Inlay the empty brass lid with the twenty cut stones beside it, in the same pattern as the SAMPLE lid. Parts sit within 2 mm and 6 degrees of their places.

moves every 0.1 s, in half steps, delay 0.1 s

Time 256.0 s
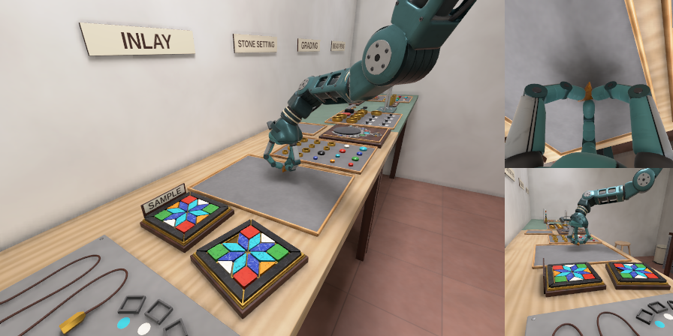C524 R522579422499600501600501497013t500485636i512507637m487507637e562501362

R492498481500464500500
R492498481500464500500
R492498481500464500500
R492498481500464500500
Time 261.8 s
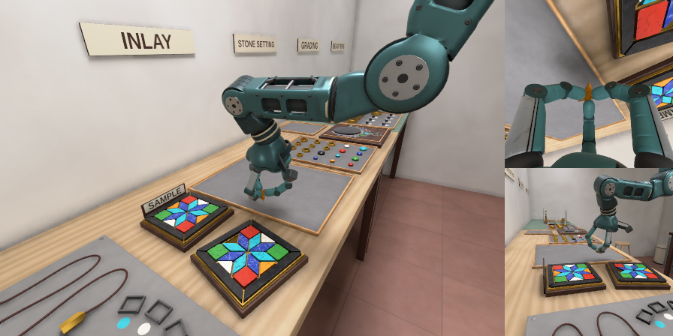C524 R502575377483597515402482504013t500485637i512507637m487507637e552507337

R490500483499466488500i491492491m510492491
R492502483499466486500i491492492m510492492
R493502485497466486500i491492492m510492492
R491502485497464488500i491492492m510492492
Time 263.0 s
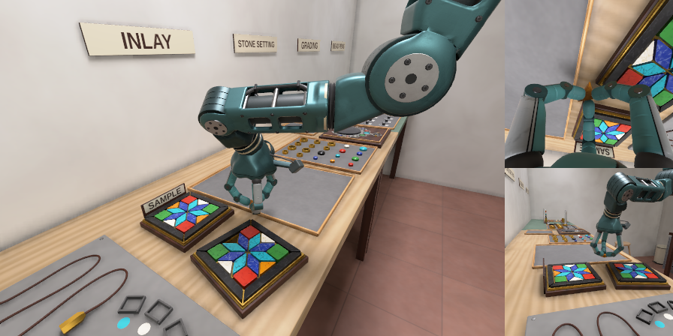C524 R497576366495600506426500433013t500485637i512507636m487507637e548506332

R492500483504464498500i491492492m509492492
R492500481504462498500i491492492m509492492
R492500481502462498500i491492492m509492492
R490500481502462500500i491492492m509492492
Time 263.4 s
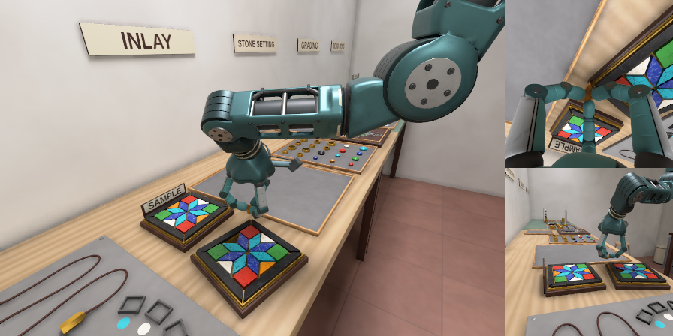C524 R495576362495600507446503416013t500485637i512507636m487507637e552508329

R492502483502464500500i491492492m509492492
R492502483502464500500i491492492m509492492
R492500483504462498500i491492492m509492492
R492500481504462498500i491492492m509492492
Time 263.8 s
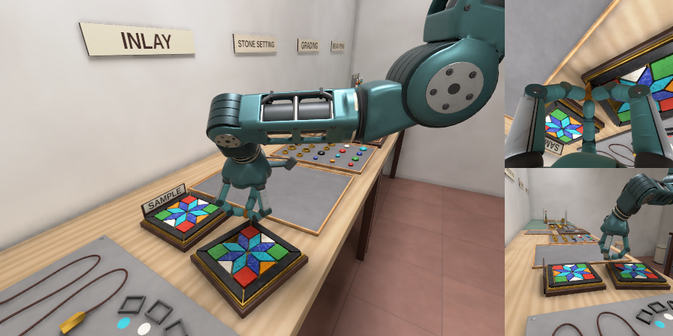C524 R494577358494600506470504405013t500485637i512507636m487507637e556509327

R490500481502462498500i491492492m509492492
R492500481502464498500i491492492m509492492
R492500483504464500500i491492492m509492492
R492502483504462500500i491492492m509492492
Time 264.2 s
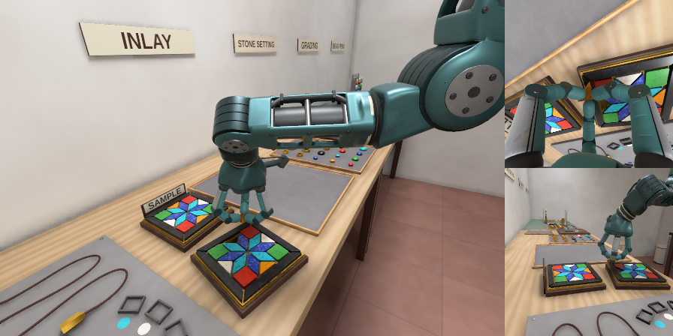C524 R492577354494600507496507400013t500485637i512507636m487507637e559510325

R492502483502462498500i491492492m509492492
R492500483502462498500i491492492m509492492
R490500481502464498500i491492492m509492492
R492500481504464498500i491492492m509492492
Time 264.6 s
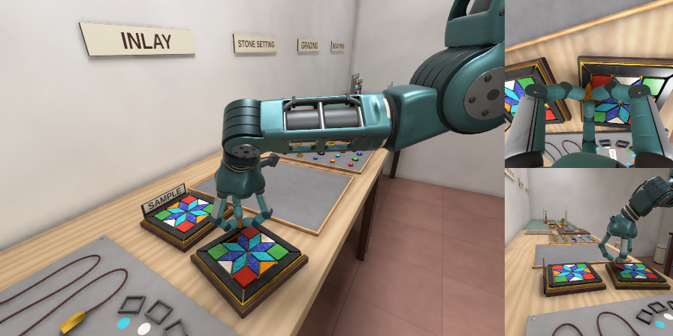C524 R490577351493600507524509403013t500485637i512507636m487507637e563511324

R492500481504462498500i491492492m509492492
R492502483502462500500i491492492m509492492
R492502483502464500500i491492492m509492492
R493502485502466498500i491492492m509492491
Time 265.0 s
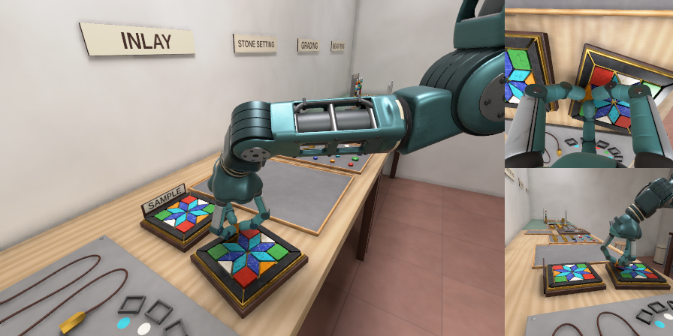C524 R488577347493599508549510413013t500485637i512507636m487507637e566511324

R493504485502470498500i491492492m509492491
R495506488502478500500i491492492m509492491
R497506492502484500500i491492492m509492492
R500504496i491492492m509492492
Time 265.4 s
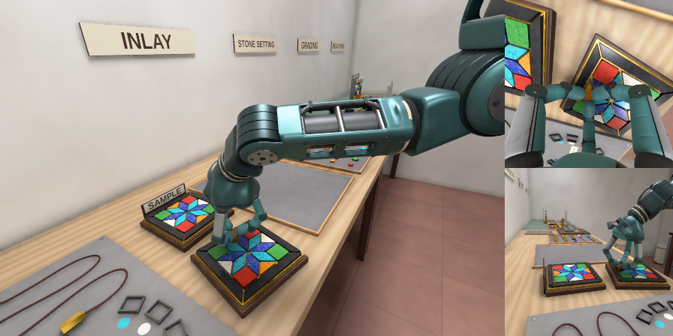C524 R487578344492599508564511424013t500485637i512507636m487507636e568511323

R500504498i491492492m509492492
Ri491492492m509492492
Ri491492492m509492492
Ri491492492m509492492
Ri491492492m509492492
Ri491492492m509492492
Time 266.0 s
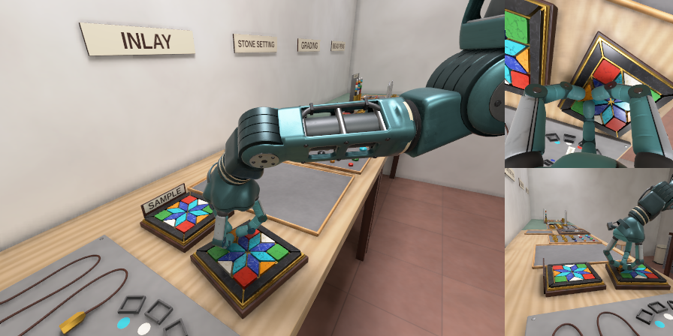C524 R487579344492599508566511426013t500485637i512507636m487507636e568511323

Ri491492492m509492492
Ri491492492m509492492
Ri491492492m509492492
Ri491492492m509492492
R500508502502498502500i491492492m509492492
R500514502504498504500i491492492m509492492
R502514502i491492492m509492492
R500508500502500502500i491492492m509492492
R502504498i491492492m509492492
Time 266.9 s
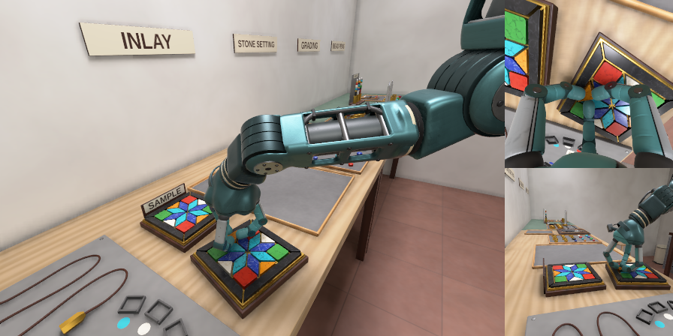C524 R487581344491599510567514427013t500485637i512507636m487507636e568511323

R502500498500500500500i491492492m509492492
R502500500493500495500t500508494i492492492m508492492
R500502500489500491500i492492492m508492492
R498502502489500491500i492492492m508492492
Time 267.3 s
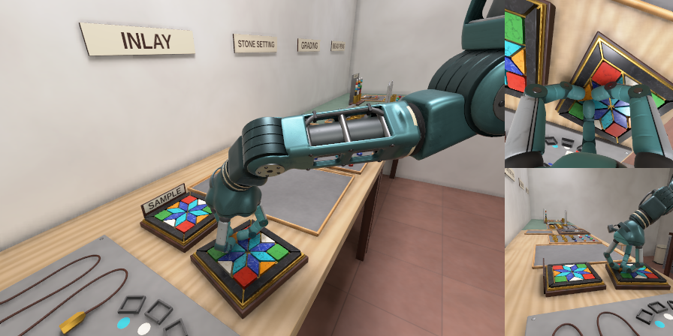C524 R487581344492599509567512426013t500485637i512507636m488507636e568511323

R498500502491500493500t500507495i492492493m508492493
Ri492492493m508492493
R498500500498500498500t500508495i492492493m508492493
R500500500i492492493m508492493
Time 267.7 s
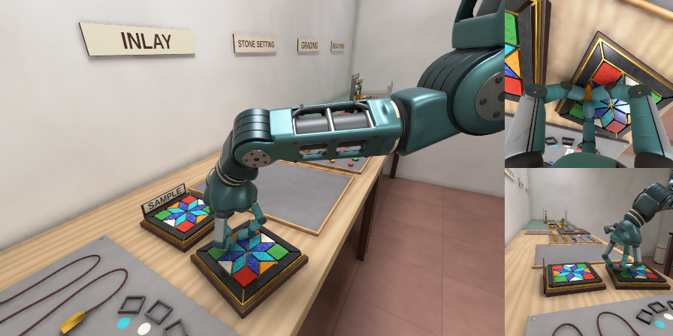C524 R487581344497600503567504426013t500484637i512507636m488507636e565511324

Ri492492493m508492493
Rt500508494i492492493m508492493
Ri492492493m508492493
Rt500506496i494494495m506494495
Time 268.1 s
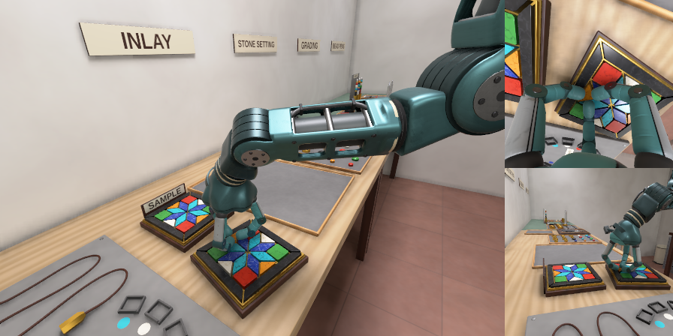C524 R487581344497600502567504426013t500485637i512507636m488507636e565511324

Rt500502499i498498499m502498499
Rt500499500i501500500m499500500
Rt500498500i501501500m499501500
Rt500497500i502501500m498501500
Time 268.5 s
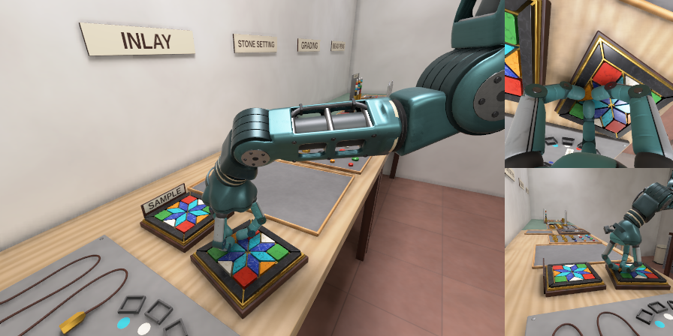C524 R487581344497600502567504426013t500484637i512507636m487507636e565511324

Rt500495500i506503500m495503500
Rt500491500i510506500m491505500
Rt500487499i513508500m487507500
hold
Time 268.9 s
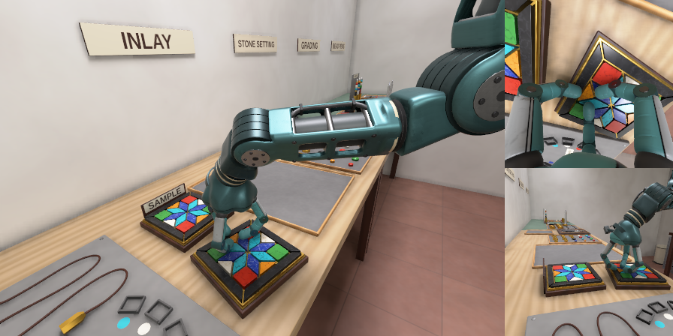C524 R487581344497600502567504426028t500477637i519511636m481511636e565511324

hold
Rt500498500
R500492500
R502482500500502500500i501501500
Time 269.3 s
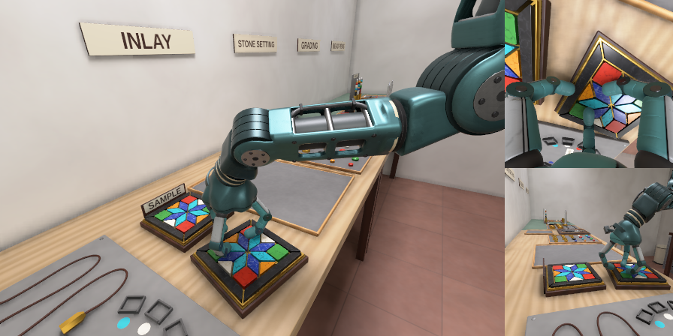C524 R487581344497600503567504426046t500468636i526515636m473516636e565511324

R514464505500504500500
R531450511500508498500
R561442524498518498500
R588440534498526498500
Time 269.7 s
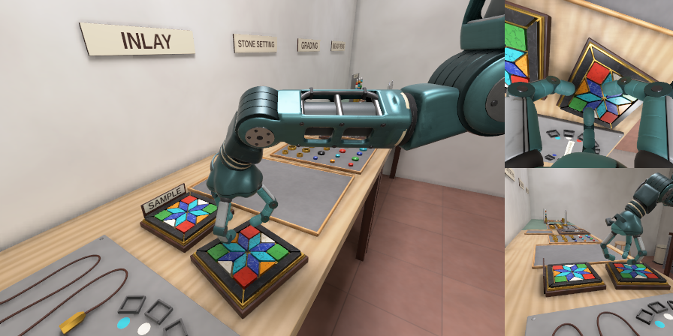C524 R491573345498600502564503423047t500468636i527516636m473516636e568511324

R604440540498530498500
R608442542498532498500
R608452542498532496500
R600464539498528496500
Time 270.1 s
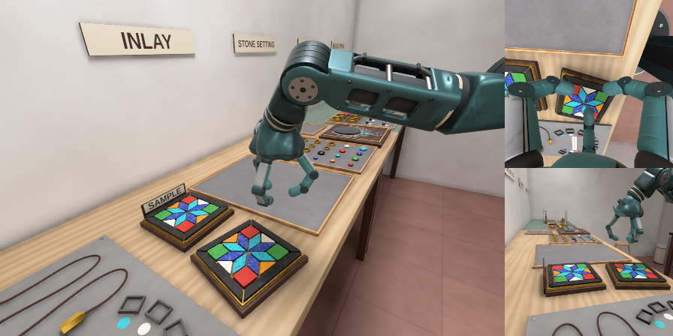C524 R512561354498600501546501411047t500468636i527516636m473516636e583511321

R575480529500522496500
R548492520500514498500
R521500510
hold
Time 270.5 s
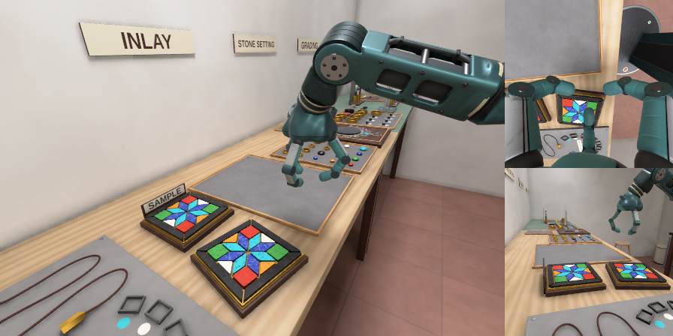C524 R526557359500600500533500406047t500468636i527516636m473516636e592510316

R500500502
hold
hold
hold
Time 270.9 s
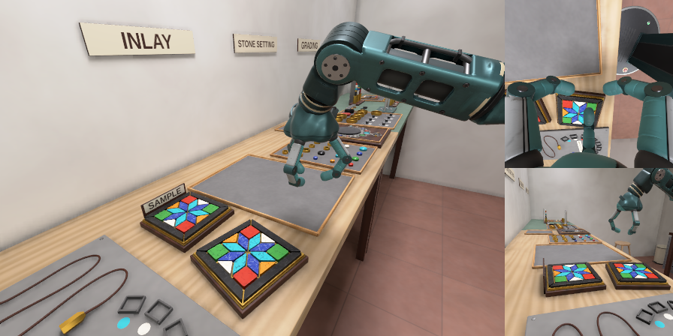C524 R527557359500600500533500406047t500468636i527516636m473516636e592510316

hold
hold
hold
hold
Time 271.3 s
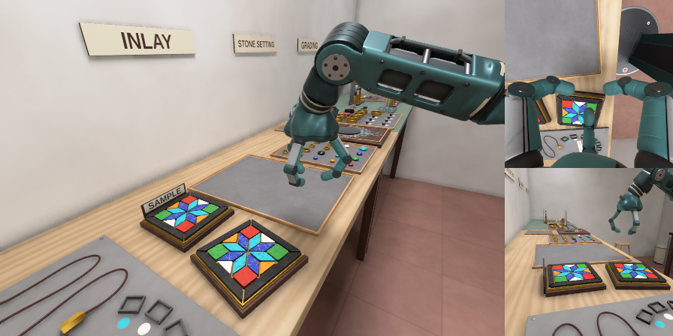C524 R527557359500600500533500406047t500468636i527516636m473516636e592510316

done
